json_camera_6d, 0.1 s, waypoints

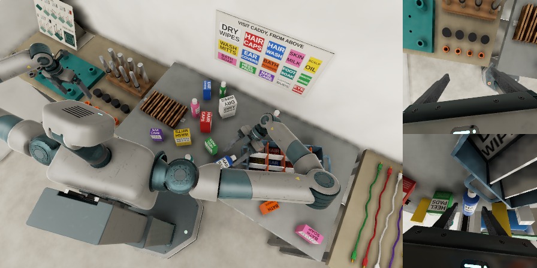R 142 112 1067, -59 62 52, 49 78 -39, 73. L -627 -203 1100, 3 43 90, 97 20 -13, 128. Base. Camera 1890, -3 -43 -90
{"right": {"position": [0.142, 0.112, 1.067], "rotation": [0.647, -0.024, 0.763, 0.487, 0.783, -0.388], "gripper": 0.073}, "left": {"position": [-0.627, -0.203, 1.100], "rotation": [0.237, -0.879, 0.413, 0.971, 0.202, -0.129], "gripper": 0.128}, "base": [0.000, 0.000, 0.000]}

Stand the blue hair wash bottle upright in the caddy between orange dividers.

{"right": {"position": [0.128, 0.128, 1.080], "rotation": [0.647, -0.028, 0.762, 0.490, 0.781, -0.388], "gripper": 0.073}, "left": {"position": [-0.627, -0.203, 1.100], "rotation": [0.237, -0.880, 0.412, 0.971, 0.202, -0.129], "gripper": 0.128}, "base": [0.000, 0.000, 0.000]}
